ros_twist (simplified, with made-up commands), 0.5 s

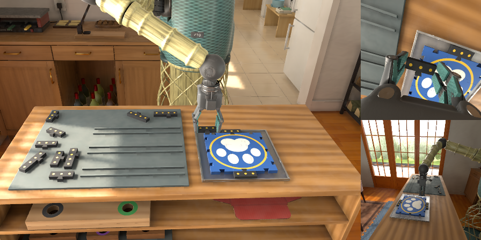R 694 39 81, 1 -1 -100, -10 100 -1, 69. Base. Camera 1680 -42 725, -85 -2 -53, -3 100 2

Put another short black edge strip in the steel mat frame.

twist: {linear: {x: -0.081, y: 0.203, z: 0.000}, angular: {x: 0.00, y: 0.00, z: 0.00}}
gripper: {position: 0.060}
cmd_vel: {linear: {x: 0.000, y: 0.000}, angular: {z: 0.000}}
